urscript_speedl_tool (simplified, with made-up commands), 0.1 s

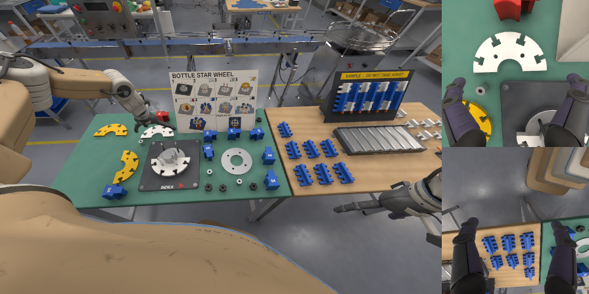R 413 449 90, 0 100 0, -99 0 12, 126, tips 0 -74 146, 0 74 147. L -328 560 499, -3 97 25, 100 0 9, 126, tips 0 93 133, 0 -93 134. Base. Head 17 54. Camera 621, 0 82 58, 100 0 0

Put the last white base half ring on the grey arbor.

right: speedl(in_tool([0.000, 0.000, 0.000, 0.00, 0.00, 0.00]), a=5)
right: rq_move(0)
right: set_thumb([0.000, 0.000, 0.000])
right: set_index([0.000, 0.000, 0.000])
left: speedl(in_tool([0.075, -0.045, 0.091, -0.02, 0.09, -0.02]), a=5)
left: rq_move(0)
left: set_thumb([0.000, 0.000, 0.000])
left: set_index([0.000, 0.000, 0.000])
set_base([0.000, 0.000, 0.00])
set_head([0.00, 0.00])
